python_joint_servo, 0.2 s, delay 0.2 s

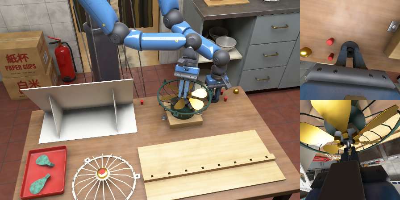R joints -40 27 69 -36 -98 -88, 554 10 150, 33 -47 -81, 83 56 2, 11. L joints 2 20 65 0 -84 150, 547 234 17, 0 0 -100, -47 -88 1, 23. Torso joints 835. Base. Camera 1167 -622 901, -60 45 -67, 61 80 -1
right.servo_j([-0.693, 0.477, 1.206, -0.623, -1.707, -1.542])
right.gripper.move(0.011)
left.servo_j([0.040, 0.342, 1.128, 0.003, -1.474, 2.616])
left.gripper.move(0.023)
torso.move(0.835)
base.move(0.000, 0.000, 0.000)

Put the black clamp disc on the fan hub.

right.gripper.move(0.000)
left.servo_j([0.040, 0.339, 1.145, 0.003, -1.489, 2.616])
left.gripper.move(0.000)
